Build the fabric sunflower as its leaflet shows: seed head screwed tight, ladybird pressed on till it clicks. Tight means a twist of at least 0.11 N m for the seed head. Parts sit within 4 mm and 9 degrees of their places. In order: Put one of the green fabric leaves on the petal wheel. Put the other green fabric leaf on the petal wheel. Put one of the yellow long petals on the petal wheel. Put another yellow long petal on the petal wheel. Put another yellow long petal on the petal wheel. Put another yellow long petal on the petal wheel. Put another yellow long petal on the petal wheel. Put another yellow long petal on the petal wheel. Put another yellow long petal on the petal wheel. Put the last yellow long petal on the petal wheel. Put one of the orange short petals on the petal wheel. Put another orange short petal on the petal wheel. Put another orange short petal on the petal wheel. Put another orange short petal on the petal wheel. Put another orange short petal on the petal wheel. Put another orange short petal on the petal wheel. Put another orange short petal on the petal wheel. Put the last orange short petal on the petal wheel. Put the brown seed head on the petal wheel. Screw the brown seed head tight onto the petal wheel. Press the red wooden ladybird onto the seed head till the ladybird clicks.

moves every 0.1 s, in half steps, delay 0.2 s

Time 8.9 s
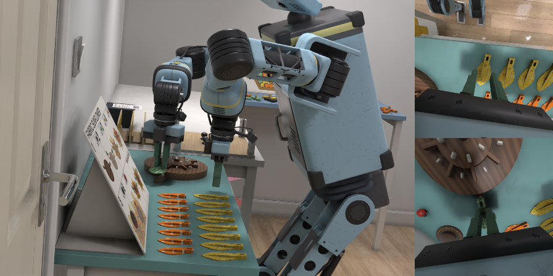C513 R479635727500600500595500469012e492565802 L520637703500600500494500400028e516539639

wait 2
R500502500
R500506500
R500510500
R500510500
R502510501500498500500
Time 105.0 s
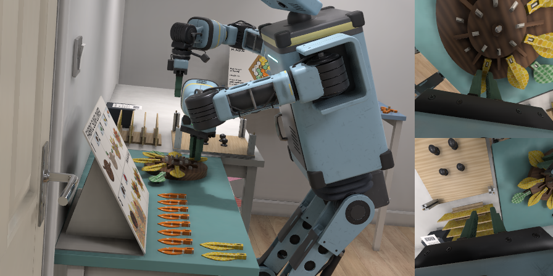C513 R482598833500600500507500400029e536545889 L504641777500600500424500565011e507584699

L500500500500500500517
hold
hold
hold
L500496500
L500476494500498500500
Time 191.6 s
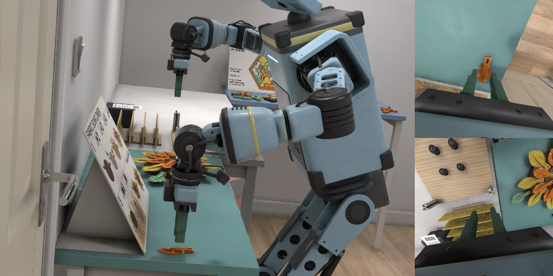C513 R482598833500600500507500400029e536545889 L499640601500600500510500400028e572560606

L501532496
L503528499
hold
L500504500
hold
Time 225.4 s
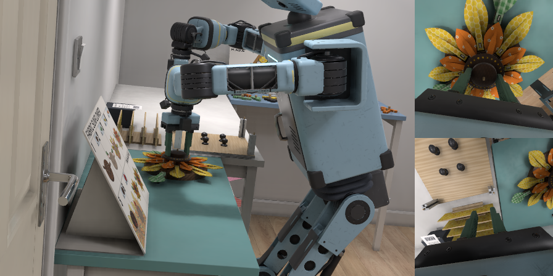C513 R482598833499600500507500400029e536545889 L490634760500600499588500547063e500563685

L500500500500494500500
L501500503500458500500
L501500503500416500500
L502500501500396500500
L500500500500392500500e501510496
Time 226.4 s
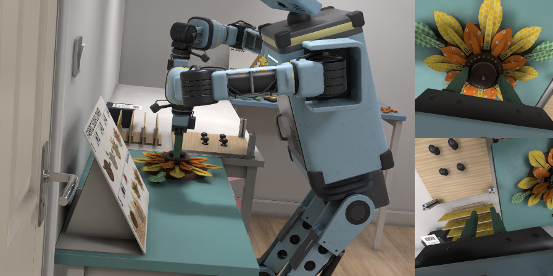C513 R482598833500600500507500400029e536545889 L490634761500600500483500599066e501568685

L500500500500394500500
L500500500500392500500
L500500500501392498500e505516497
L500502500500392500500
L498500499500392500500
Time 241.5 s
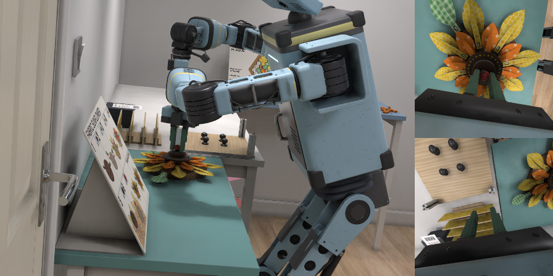C513 R483598833500600500507500400029e536545889 L490630760500600500595500469021e504576684

hold
hold
hold
L500500500500500500529
hold
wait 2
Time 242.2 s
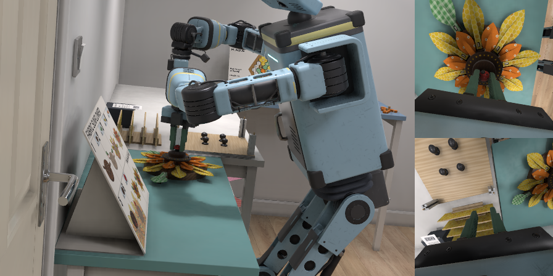C513 R482598833500600500507500400029e536545889 L490630760500600500595500469025e503576684

L500498500
L500476500
L501450498
L503420484
L507402466
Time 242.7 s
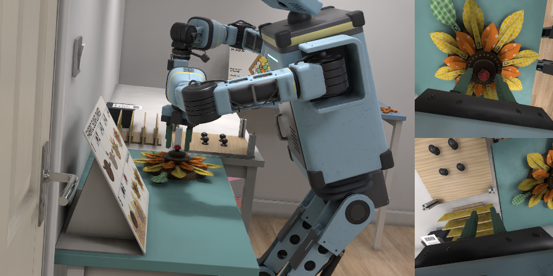C513 R482598833500600500507500400029e536545889 L490628760500600500595500469050e503575684

L515408437e496454444
L521428412e503448415
L525444394e515446399
L525454392e525448394
L520468416e526452416
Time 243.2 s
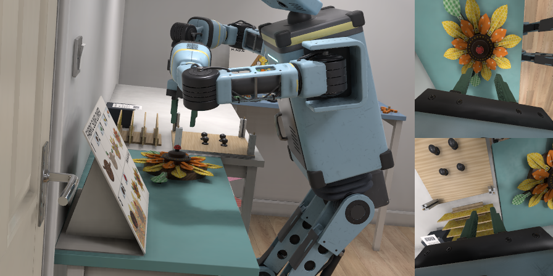C513 R482598833500600500507500400029e536545889 L492606748500600501595501469050e502564671

L514482446e520466447
L506490475
L503498492
hold
hold
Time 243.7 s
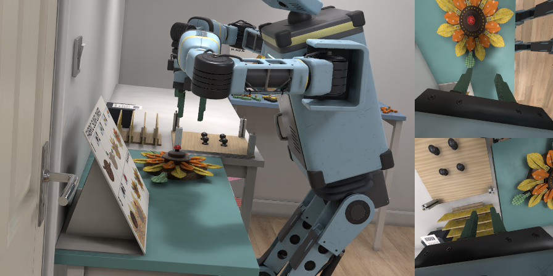C513 R482598833500600500507500400029e536545889 L497598728500600501595500469050e508554652

hold
hold
hold
hold
hold
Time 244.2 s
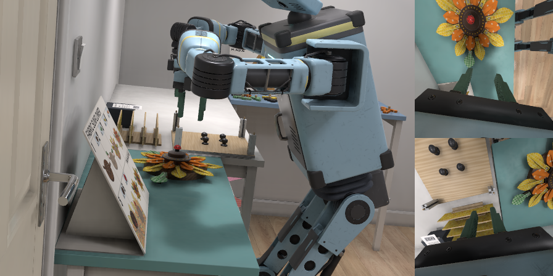C513 R482598833500600500507500400029e536545889 L497598728500600500595500469050e508554652

hold
hold
hold
hold
hold
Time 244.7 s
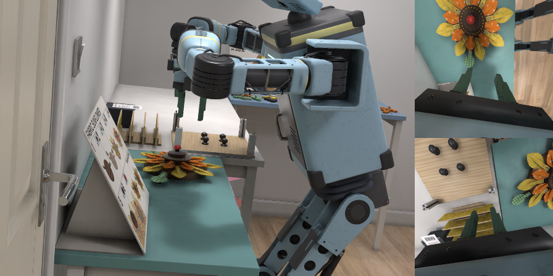C513 R482598833500600500507500400029e536545889 L497598728500600500595500469050e508554652

done
